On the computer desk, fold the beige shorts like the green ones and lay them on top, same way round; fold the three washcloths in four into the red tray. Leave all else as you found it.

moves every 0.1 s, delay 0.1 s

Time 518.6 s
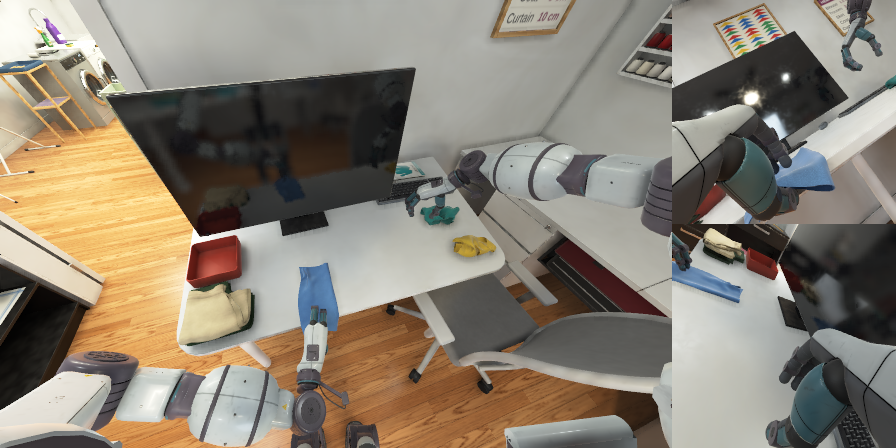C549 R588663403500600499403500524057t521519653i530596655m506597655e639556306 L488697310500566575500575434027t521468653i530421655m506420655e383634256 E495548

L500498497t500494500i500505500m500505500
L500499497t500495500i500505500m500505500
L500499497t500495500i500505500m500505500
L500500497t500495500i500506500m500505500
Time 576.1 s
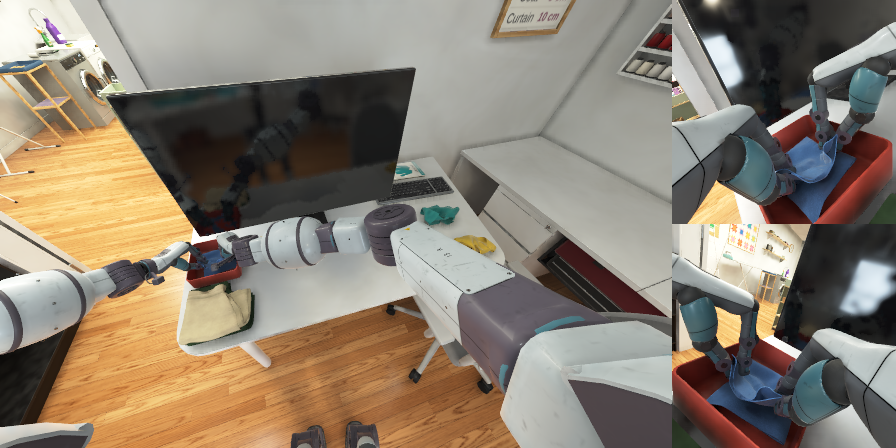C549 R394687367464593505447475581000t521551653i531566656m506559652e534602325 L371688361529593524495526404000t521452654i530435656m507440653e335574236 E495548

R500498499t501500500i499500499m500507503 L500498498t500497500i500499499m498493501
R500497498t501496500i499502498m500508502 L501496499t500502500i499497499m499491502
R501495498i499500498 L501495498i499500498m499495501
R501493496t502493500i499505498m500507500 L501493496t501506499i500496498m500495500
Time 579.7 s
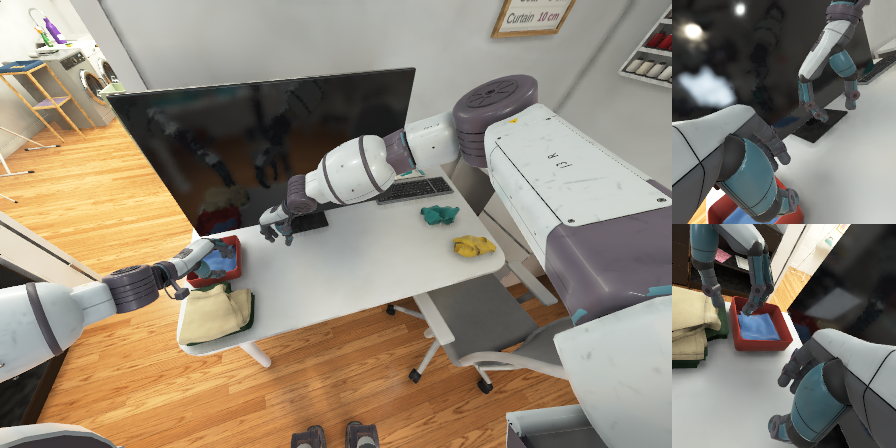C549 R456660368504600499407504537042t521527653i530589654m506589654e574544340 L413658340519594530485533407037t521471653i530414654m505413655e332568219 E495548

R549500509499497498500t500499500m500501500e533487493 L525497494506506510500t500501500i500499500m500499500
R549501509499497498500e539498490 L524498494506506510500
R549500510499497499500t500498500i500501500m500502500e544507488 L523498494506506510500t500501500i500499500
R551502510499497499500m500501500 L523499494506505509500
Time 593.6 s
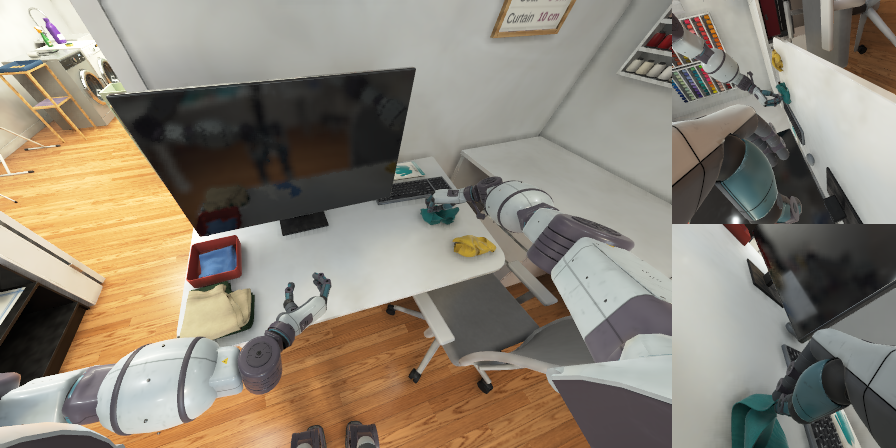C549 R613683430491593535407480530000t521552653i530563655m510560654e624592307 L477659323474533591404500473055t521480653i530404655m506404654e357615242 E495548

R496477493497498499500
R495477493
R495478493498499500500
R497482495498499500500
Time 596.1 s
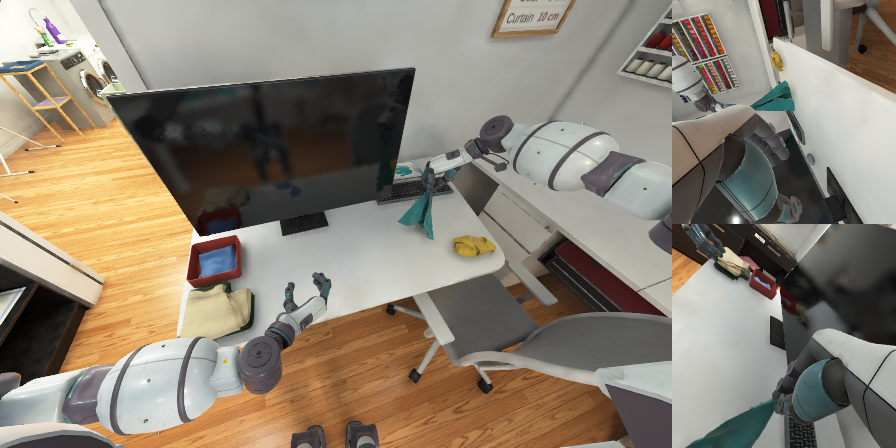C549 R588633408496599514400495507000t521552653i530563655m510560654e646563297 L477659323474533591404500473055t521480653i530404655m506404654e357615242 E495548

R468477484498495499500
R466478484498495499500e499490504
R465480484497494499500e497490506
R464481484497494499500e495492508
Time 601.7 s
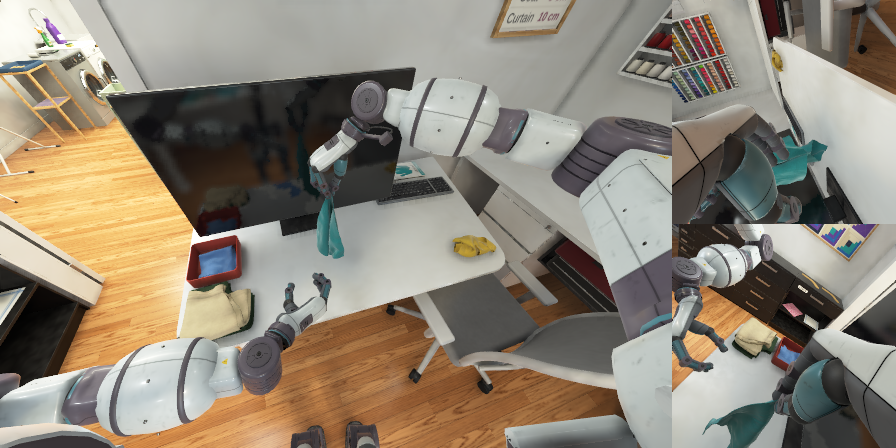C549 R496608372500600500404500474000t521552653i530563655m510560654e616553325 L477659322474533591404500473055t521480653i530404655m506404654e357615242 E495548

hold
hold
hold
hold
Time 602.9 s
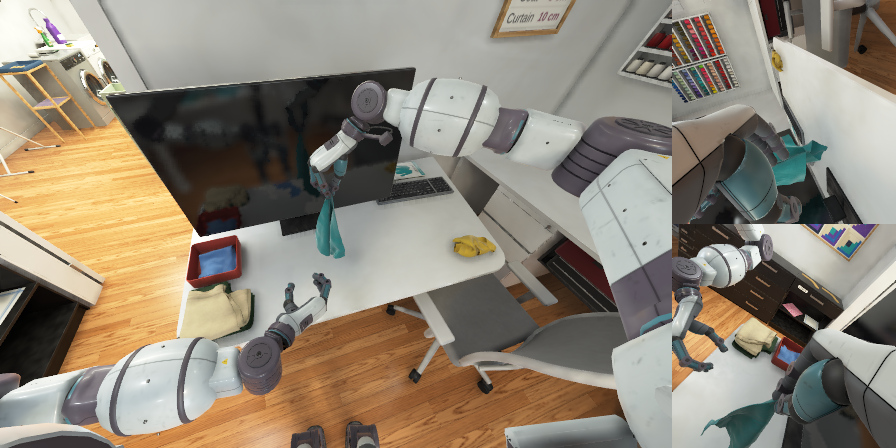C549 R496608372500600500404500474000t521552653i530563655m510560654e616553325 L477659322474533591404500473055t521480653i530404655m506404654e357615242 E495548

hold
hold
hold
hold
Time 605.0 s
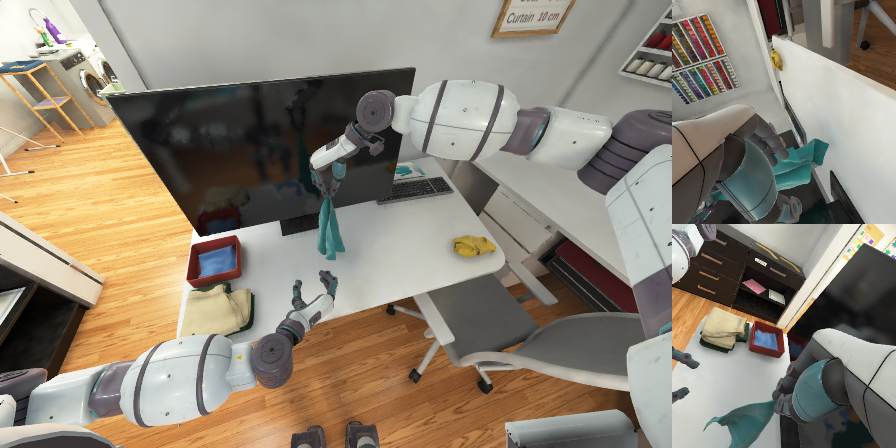C549 R496608371500600500401500513000t521552654i530563655m510559654e622549321 L483661326474530592404500473055t521480653i530404655m506405654e362620245 E495548

R501500500500511500500 L505502504501500500500
R501501500500511500500 L505504503t500499500i500501500
R500500500500510500500 L505503503
R500499500501510500500 L506502503501500500500
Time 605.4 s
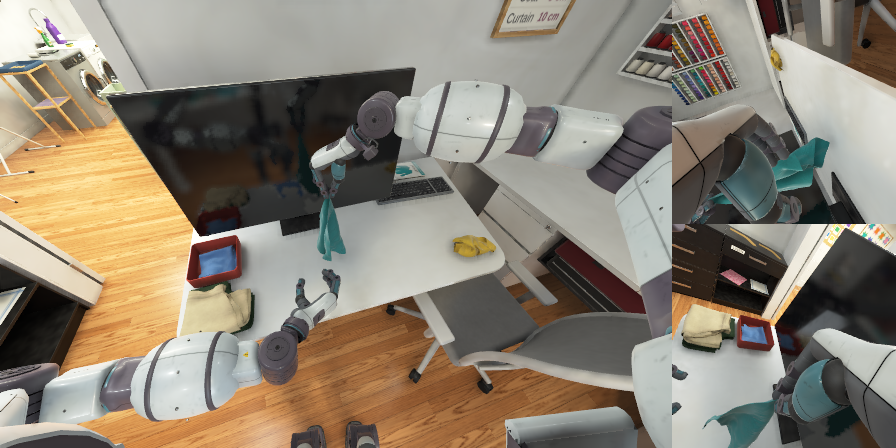C549 R496609372501600500404501528000t521552654i530563655m510559654e624547320 L485662328474529592404500473054t521480653i530405655m506405654e364622247 E495548

R500500500500511500500 L506502503
R500500500500511500500 L505502504501500500500
R500500500500511500500 L505502504
R500500500501511500500 L505503504501500500500
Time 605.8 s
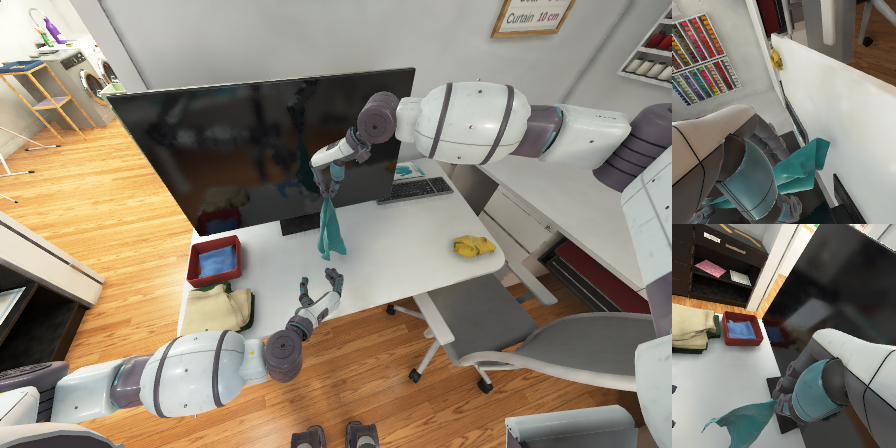C549 R496609372500600499409501542000t521552654i530563655m510559654e625546319 L487663330474528592404500473054t521479653i530405655m506405654e367624248 E495548

R500500500501511500500e501495499 L506503504
R500500500500511500500 L505503503501500501500
R500499500500511500500 L505501504
R500500500500511500500 L505502503
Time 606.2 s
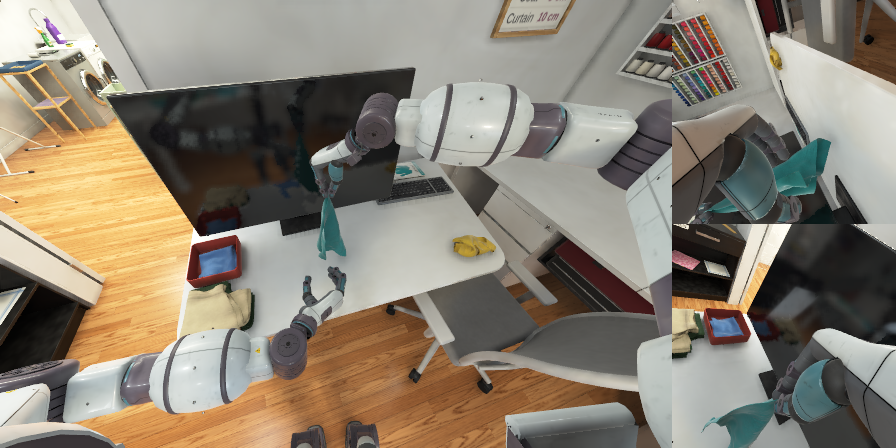C549 R496609372500600500417500556000t521552654i530563655m510559654e625545319 L489664331474527593404500473054t521479653i530405655m506405654e369625250 E495548

R500500500500511500500 L506502504501500500500t500499500m500501500
R500500500500510500500 L505503504t501497500i500502500
R499500500501510500500 L505502503t500499500i500501500
R500500500501508500500 L503501503501500500500
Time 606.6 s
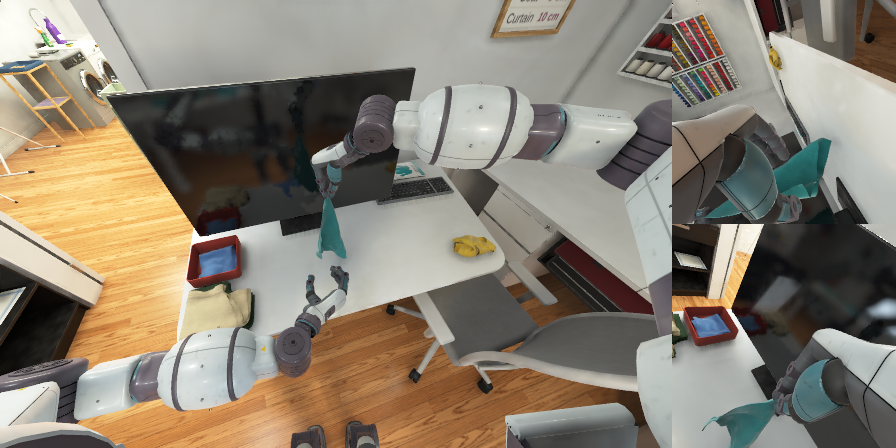C549 R496608372500600500426500568000t521552654i530563655m510559654e625545319 L491665333473526593404500473051t521478653i530406655m506406654e371627250 E495548

R500500499500506500500 L503501502
hold
hold
hold
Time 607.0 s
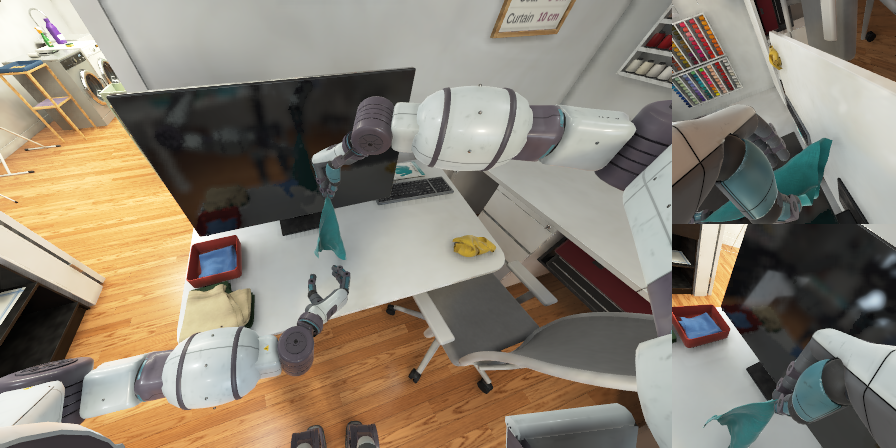C549 R496608372500600500430500572000t521552654i530563655m510559654e625545319 L492665333473525593404500473052t521478653i530406655m506406654e372628251 E495548

hold
hold
hold
L500500499
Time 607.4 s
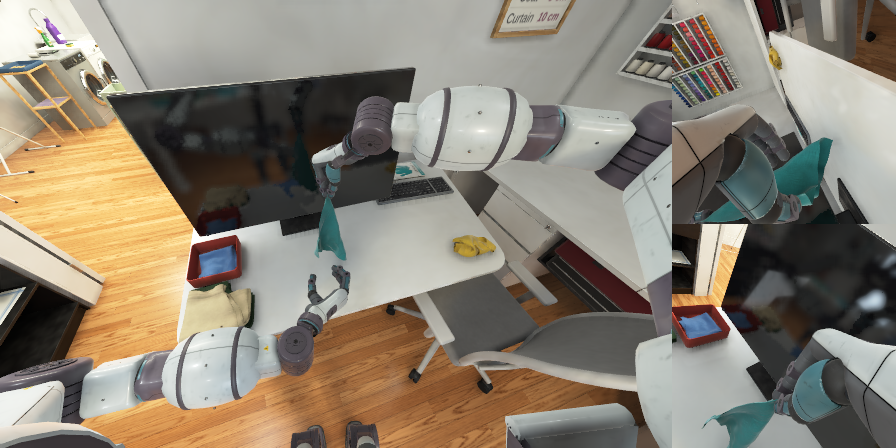C549 R496608372500600500430500571000t521552654i530563655m510559654e625545320 L492665333473525593404500473052t521478653i530406655m506406654e372628251 E495548

hold
hold
hold
hold
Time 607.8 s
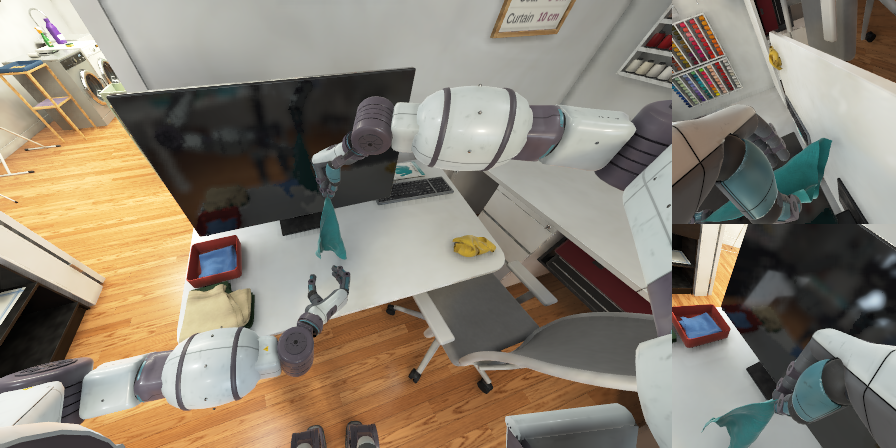C549 R496608372500600500430500571000t521552654i530563655m510559654e625545320 L492665333473525593404500473052t521478653i530406655m506406654e372628251 E495548

hold
hold
hold
hold
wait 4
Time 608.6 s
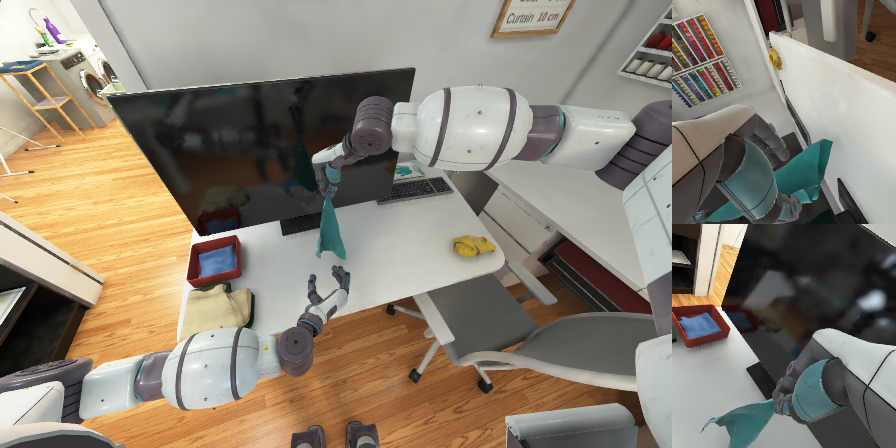C549 R496608372500600500430500571000t521552654i530563655m510559654e625545319 L492665333473525593404500473052t521478653i530406655m506406654e372628251 E495548

hold
hold
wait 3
L498500505m500501500
L497499511t500499500i500501500m500502500e497495508
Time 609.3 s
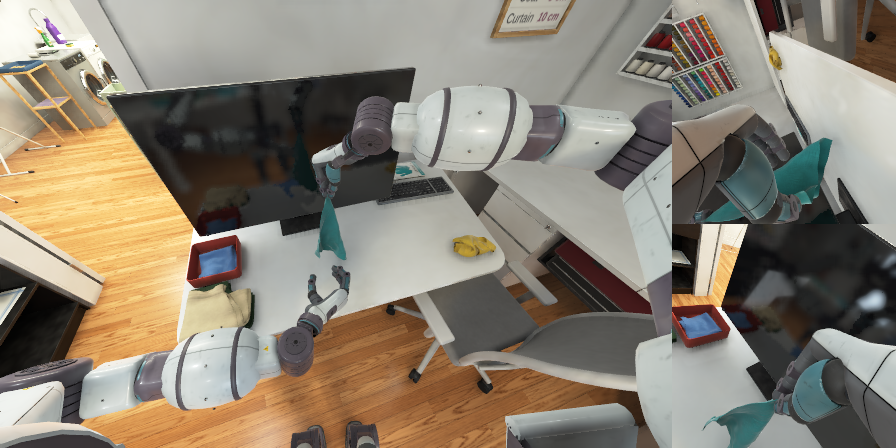C549 R496608372500600500430500571000t521552654i530563655m510559654e625545319 L492665333474525593404500473052t521478653i530406655m506406654e372628251 E495548

L494499517t500497500i500502500m500501500
L493500521t501491499i500506499m500503499
L492500524t500498500i500502500m500502500
L492499524t500495500i500504500m500503500
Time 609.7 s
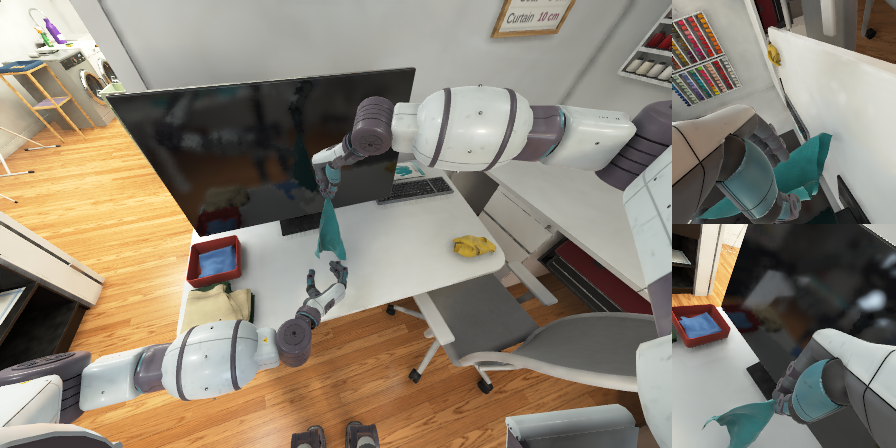C549 R496608371500600500430500571000t521552654i530563655m510559654e625545319 L490665340473525593404500472044t522473653i530410654m506408654e371625254 E495548

L492499523t500502501i500499501m500500501
L492499524t500498500i500502500m500501500e497490511
L492500524t500502500i500499500
L492500523t500501500i500501500m500502500
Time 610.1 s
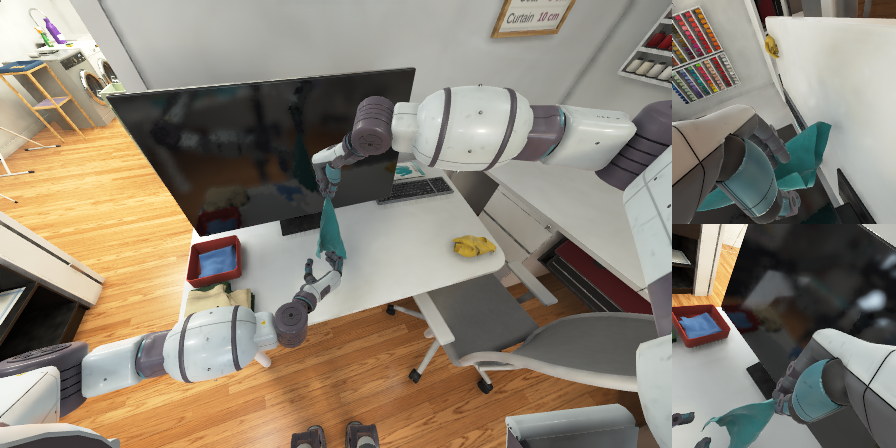C549 R496608372500600500430500571000t521552654i530563655m510559654e625545319 L487665350473525593404500473042t522472653i530411655m506409654e370622258 E495548

L493501518t500501500
L495500513
L497499507
Li500499500
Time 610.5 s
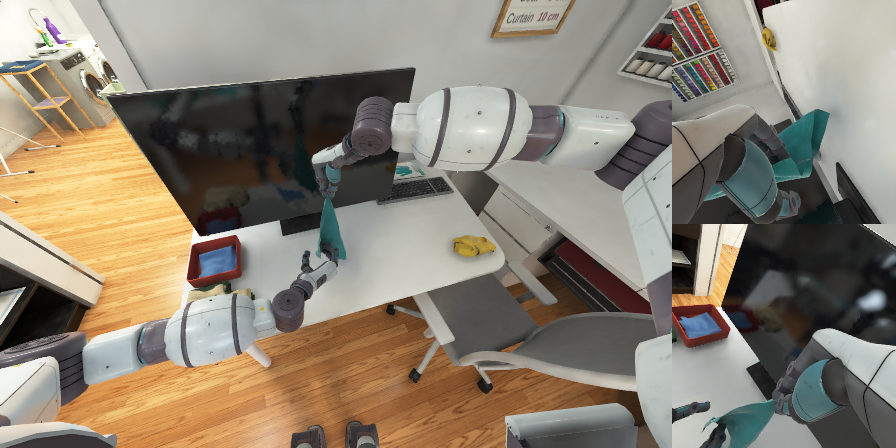C549 R496609372500600500430500571000t521552654i530563655m510559654e625545319 L484665357473525593404500472042t522473653i530411655m506411655e370621260 E495548

hold
L501500500
hold
hold
hold
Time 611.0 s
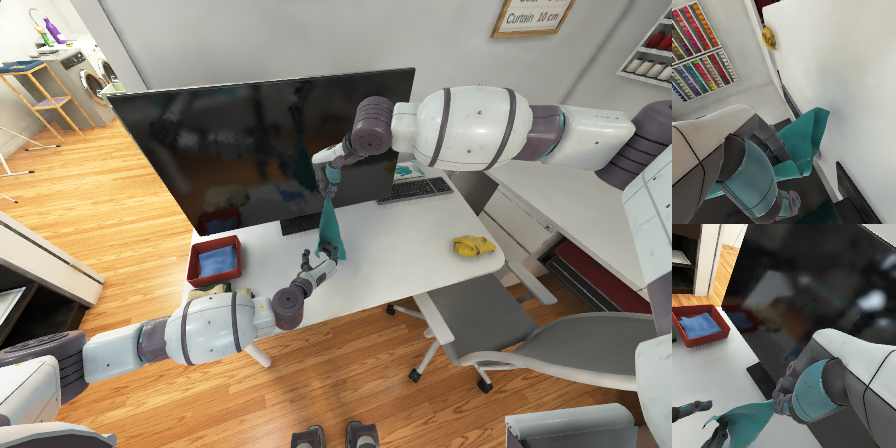C549 R496609372500600500430500571000t521552654i530563655m510559654e624545320 L484665357473525593404500473042t522473653i530410655m506411655e370621260 E495548

L500501500
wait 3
Lt500497500i500504500m500504500
Lt500496500i500506500m500505500
Lt500496500i500506500m500505500
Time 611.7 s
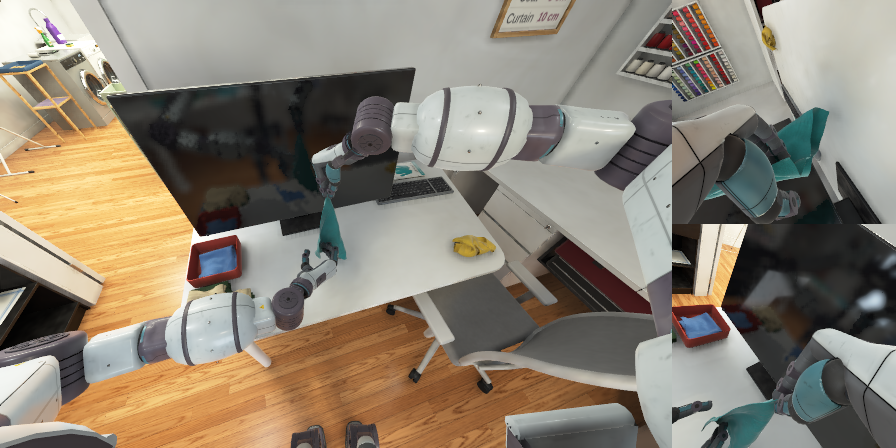C549 R496609372500600500430500571000t521552654i530563655m510559654e625545320 L484665357473525593404500473039t522472653i530412655m506413655e370621260 E495548

Lt500496500i500504500m500504500
Lt500497500
Li500503499
Lt500490498i500509498m500504499
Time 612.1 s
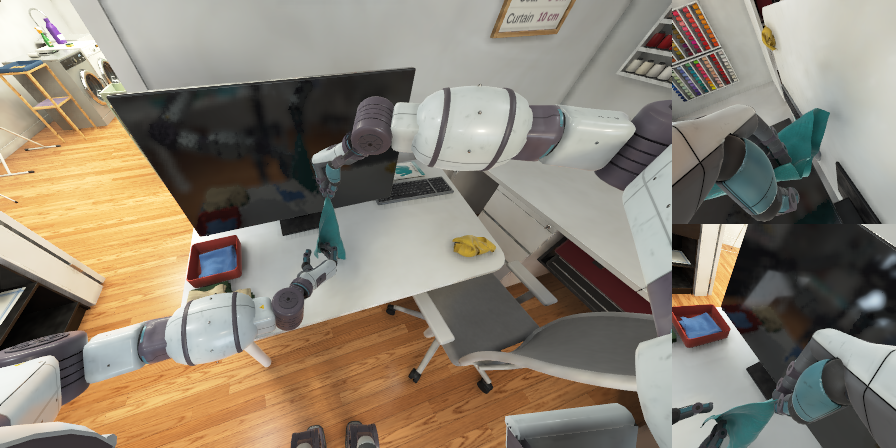C549 R496609372500600500430500571000t521552654i530563655m510559654e625545320 L484665357473525593404500473030t522468653i530417655m506418655e370621260 E495548

Lt500499500i499500500m499500500
Lt500494499i500504499m500503499
Lt500503501i500498501m500501500
Lt500499501i500503501m500504501
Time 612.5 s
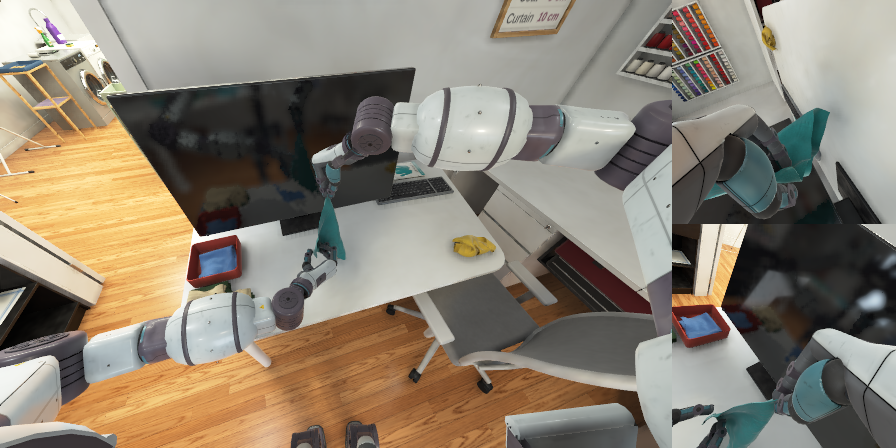C549 R496609372500600500430500571000t521552654i530563655m510559654e624545320 L484665357473525593404500473022t522463652i530422654m506420654e370621260 E495548

Lt499499501i500502501m500504501
Lt500496500i500503500
Lt500492498i500506498m500503498
Lt502483495i500512496m500506497
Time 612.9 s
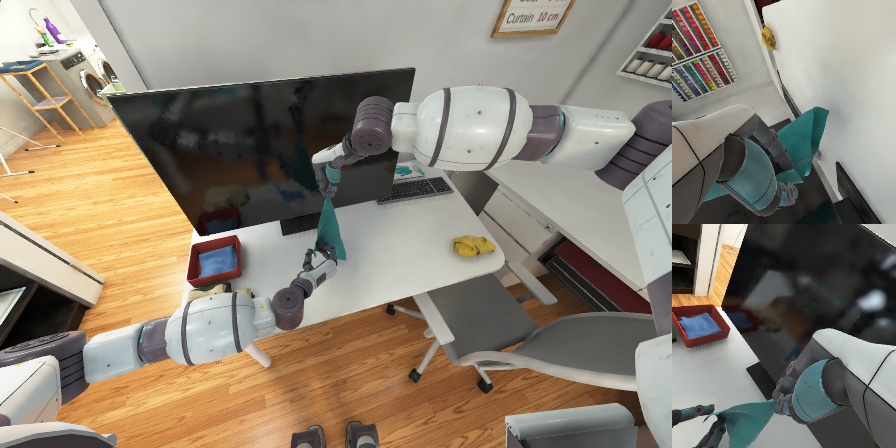C549 R496609372500600500430500571000t521552654i530563655m510559654e624545320 L484665357473525593404500473017t521461653i530424655m506424655e370621260 E495548

Lt501484495i500512496
Lt502480493i500513496m500507498
Lt502478490i499515494m500507497
Lt503477490i499516494m500507498
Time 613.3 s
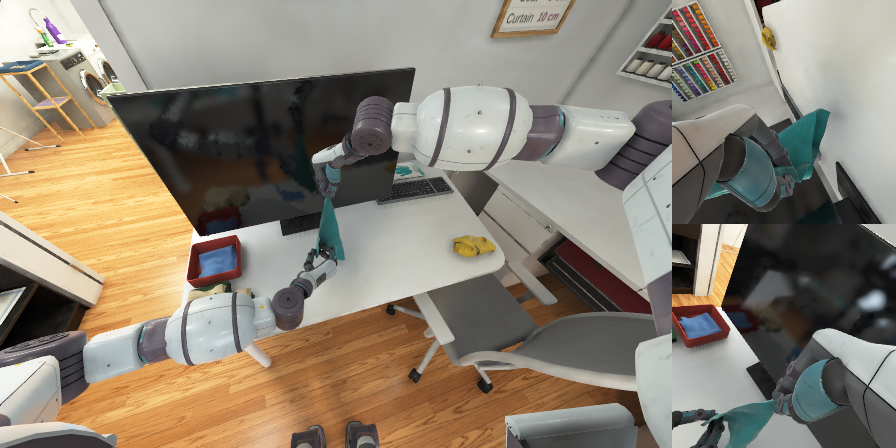C549 R496609372500600500430500571000t521552654i530563655m510559654e624545320 L484665357473525593404500473000t522450650i530432653m506431652e370621260 E495548

Lt503477490i499517493
Li500518492m500504499
Lt504476490i500520492m501505499
hold
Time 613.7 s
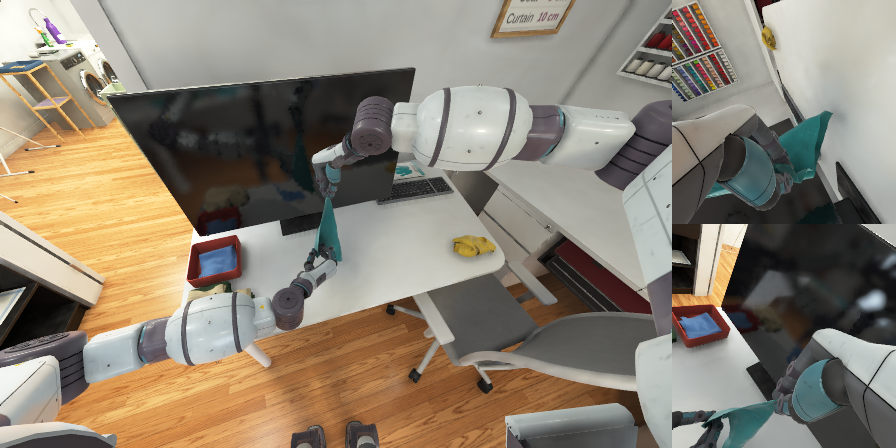C549 R496609372500600500430500571000t521552654i530563655m510559654e624545320 L484665357473525593404500473000t521448650i530431653m506435651e370621260 E495548

hold
Lt503475489i497521491m500506498
hold
Lm500506497
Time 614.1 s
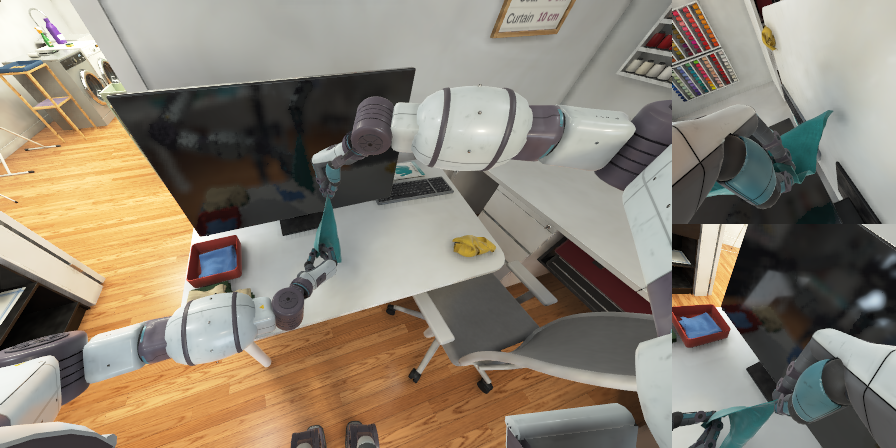C549 R496609372500600500430500571000t521552654i530563655m510559654e624545320 L484665357473525593404500473000t521448650i530432654m506436652e370621260 E495548

Lt505474488i501523490m500506497
hold
hold
Lm501507497
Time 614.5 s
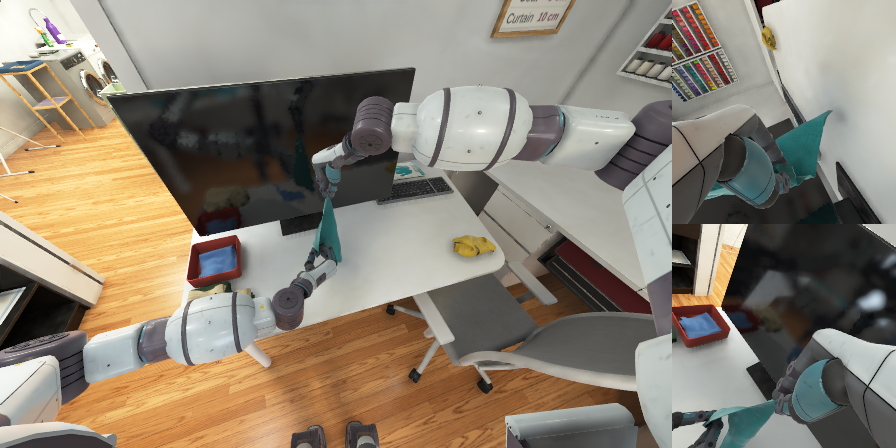C549 R496609372500600500430500571000t521552654i530563655m510559654e624545320 L484665357473525593404500473000t518448650i525431654m505435652e370621260 E495548

hold
hold
Lt507473488
hold
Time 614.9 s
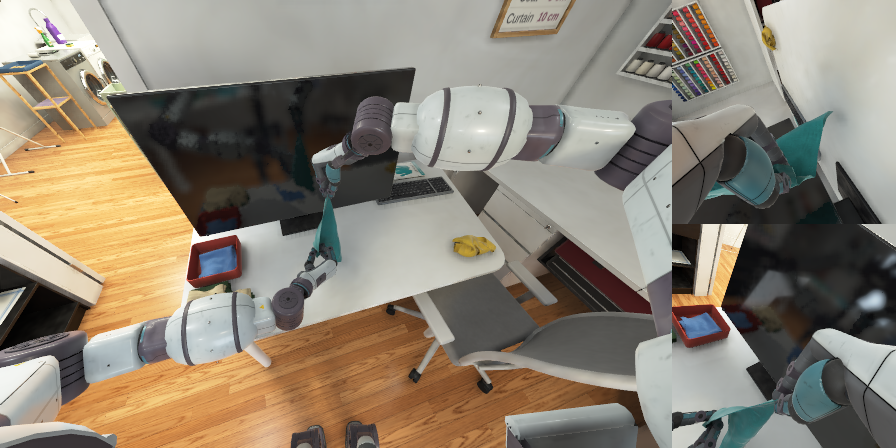C549 R496609372500600500430500571000t521552654i530563655m510559654e624545320 L484665357473525593404500473000t518448650i525432654m505435652e370621260 E495548

hold
hold
hold
hold
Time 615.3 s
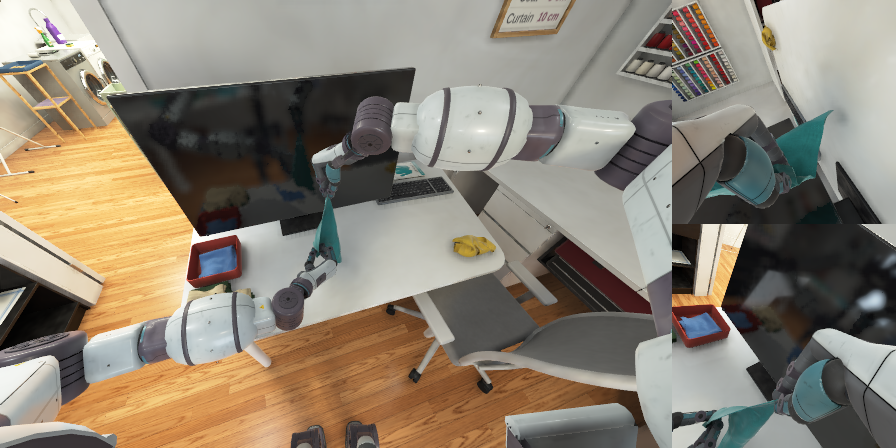C549 R496609372500600500430500571000t521552654i530563655m510559654e624545320 L484665357473525593404500473000t518448651i525431654m505435652e370621260 E495548

R498500501500499500500 L500498498498500500500
R496500502500497500500 L499497495495500499500
R494501502500495500500 L498495492493500498500
R492501502500494500500 L497495490492500497500
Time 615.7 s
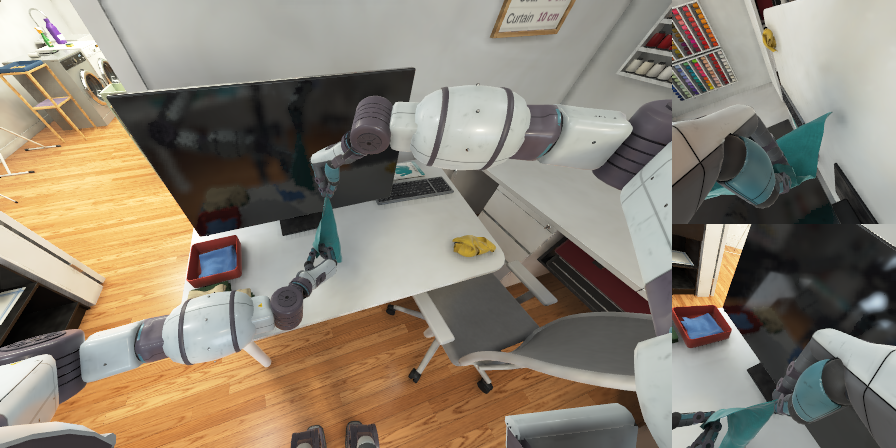C549 R494609372500600500427500569000t521552654i530563655m510559654e623545320 L484664356474530592404500473000t518448651i525431654m505435652e368619260 E495548

R491502503500493500500e493497505 L498494487490500497500
R490502503500493500500 L497493486489500497500
R490503503500493500500 L497492485489500497500
R489503502500492500500 L497493485489500497500e489484505
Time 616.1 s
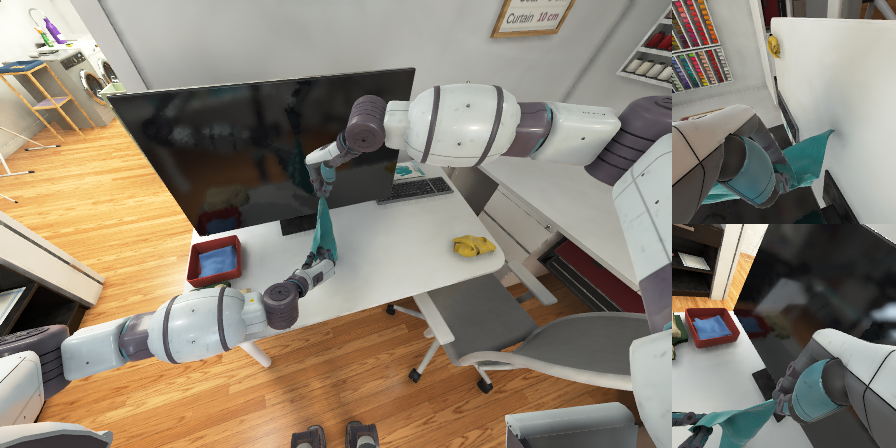C549 R491610373500600500421500561000t521552654i530563655m510559654e620545322 L483662350476544586404500473000t518448651i525431654m505435652e364614261 E495548

R489503503500491500500 L497492484489500497500
R489503502500491501500 L497491484489500497500
R488504502500491501500 L497491483489500497500
R487506501500490500500 L497490482489500497500
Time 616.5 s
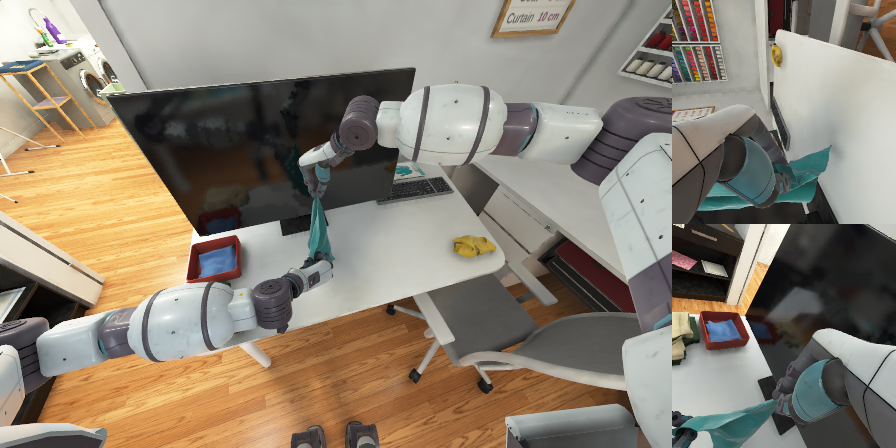C549 R487611374500600500415500552000t521552654i530563655m510559654e618546324 L482660343478556580404500473000t519448651i525432654m505435653e361609262 E495548

R487507501500489500500 L497490481489500497500m501508496
R487507501500489500500 L496489482489500497500
R487507501500489500500 L497489482489500497500
R487508501500489500500e487504507 L497488483489500497500
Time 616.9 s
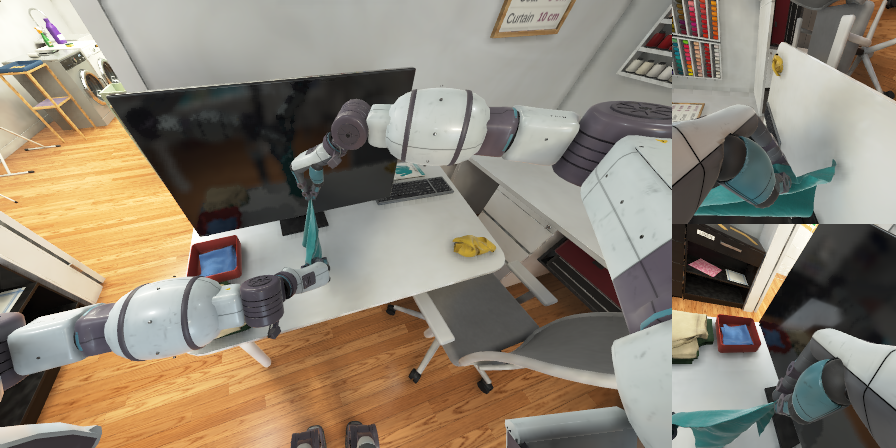C549 R481614375500600500407500537000t521552654i530563655m510559654e612549327 L481655334481570569404500473000t518448651i525432654m506435653e356602262 E495548

R487509501500489500500e486505507 L497488484489499497500
R487509500500489500500e486507507 L497486485489499497500
R487509500500489501500e486509506 L497486487489500497500
R487510500500489501500 L497486488489500497500
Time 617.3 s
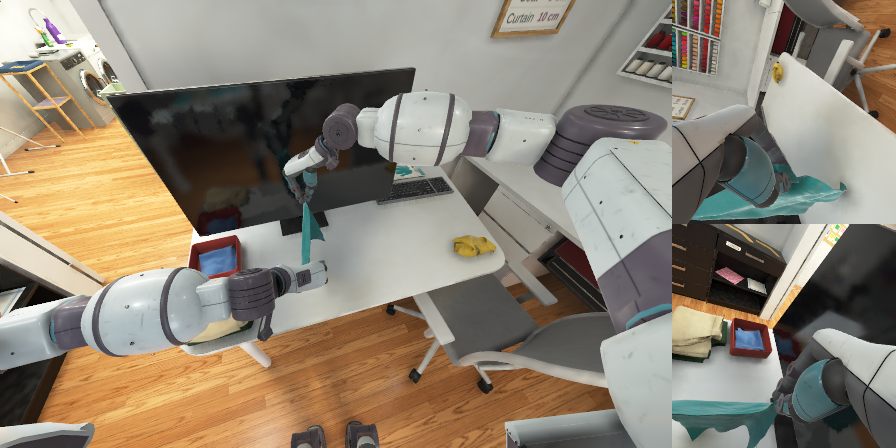C549 R475618375500600500402500522000t521552654i530563655m510559654e606551330 L480650327484580558404500473000t518448651i525432654m506435653e353595262 E495548

R487510501500489500500 L497486489490500497500
R486511500500489500500 L497485489490500497500e493480505
R486511500500489500500 L496485490490500498500
R486510500500489500500 L496484493490500498500
